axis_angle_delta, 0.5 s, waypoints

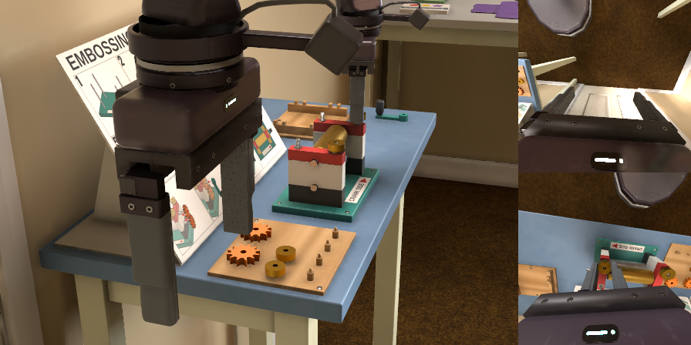R 500 -273 115, 0 0 -100, -23 97 0, 23. L 433 420 242, 0 0 -100, 0 100 0, 110. Base. Camera 239 812 484, 34 -86 -39, -93 -35 -2

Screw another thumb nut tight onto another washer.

right position: -0.1 0.0 -0.1; rotation: 0.00 0.01 -1.00 39.3; gripper: 1.5
left position: 0.0 0.0 0.0; rotation: 0.39 -0.89 0.24 0.1
base: 0.0 0.0 0.0
